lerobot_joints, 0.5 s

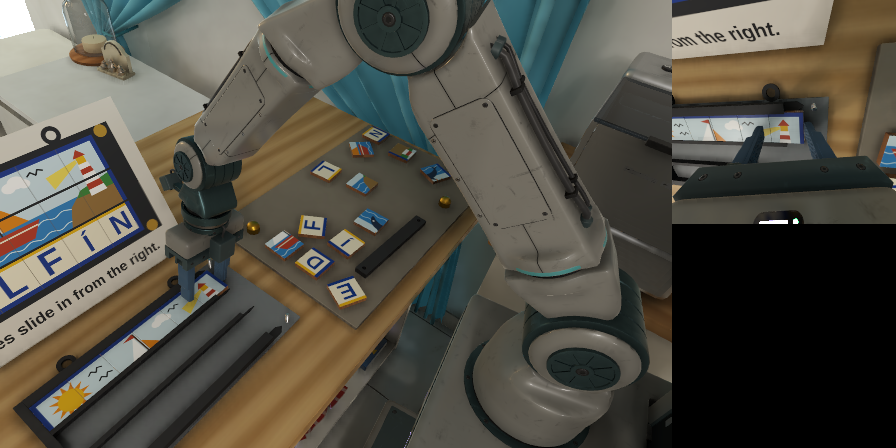R joints -8 36 -6 109 23 36 -8, 551 67 29, 2 17 -99, -12 -98 -17, 57. Torso joints 474. Camera 189 395 626, 29 -66 -70, -87 -48 9
{"j1.pos": -8.4, "j2.pos": 35.7, "j3.pos": -6.2, "j4.pos": 108.7, "j5.pos": 22.8, "j6.pos": 36.1, "j7.pos": -8.0, "grip.pos": 52, "t1.pos": 473.7}

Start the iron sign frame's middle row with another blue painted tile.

{"j1.pos": -4.7, "j2.pos": 28.7, "j3.pos": -9.5, "j4.pos": 114.1, "j5.pos": 22.8, "j6.pos": 37.4, "j7.pos": -6.4, "grip.pos": 56, "t1.pos": 473.7}
